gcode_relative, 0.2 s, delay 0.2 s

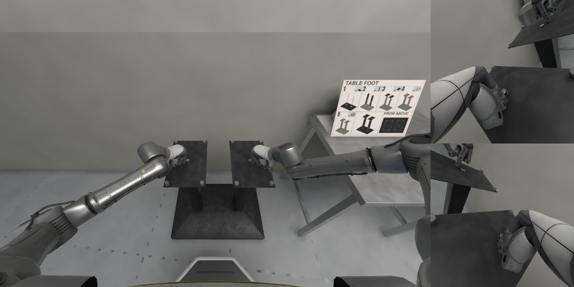R 608 -199 725, 7 5 -100, 82 57 9, 0, tips 22 47 87, 19 50 134, 7 47 80, -11 44 71. L 610 167 724, 7 -5 -100, -81 58 -9, 0, tips 22 -47 87, 19 -50 134, 6 -47 80, -11 -43 72. Base. Head 0 48. Camera 132 -1 1403, 67 0 -74, 0 -100 0

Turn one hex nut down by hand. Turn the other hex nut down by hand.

T1 G91 G1 X18.2 Y7.6 Z-0.2
T1 M100 (index) 0.3 -2.0 -0.2
T2 G91 G1 X14.9 Y-16.0 Z0.3
